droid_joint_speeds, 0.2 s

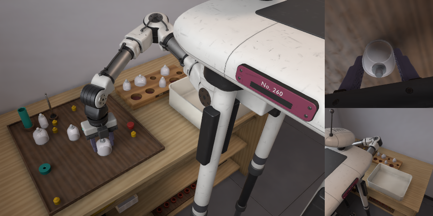R joints 9 104 -100 127 95 -74 123, 475 306 801, 0 0 -100, -13 -99 0, 52. Torso joints 564. Base. Camera -169 538 1528, 60 -47 -64, -61 -79 1

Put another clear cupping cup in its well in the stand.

[0.25, 0.14, 0.32, 0.10, 0.28, -0.16, -0.15, 0.62, 0.000, 0.000, 0.000, 0.00]
